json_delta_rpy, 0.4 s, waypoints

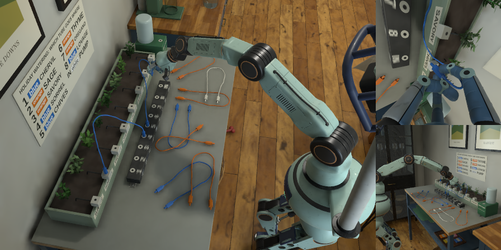R 704 -384 993, 66 -13 -74, 71 -24 67, 19, tips 0 27 102, 12 3 144, -13 4 144. Base. Camera 342 780 2072, 11 -63 -77, -99 -17 1

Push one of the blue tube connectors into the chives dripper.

{"arm": {"position": {"x": 32.9, "y": -43.6, "z": -2.7}, "rotation": {"roll": -9.7, "pitch": -9.5, "yaw": 8.1}, "grip": 0.03, "index": {"index_x": -17.3, "index_y": -0.9, "index_z": -7.9}, "middle": {"middle_x": 16.8, "middle_y": -1.6, "middle_z": -8.1}}}
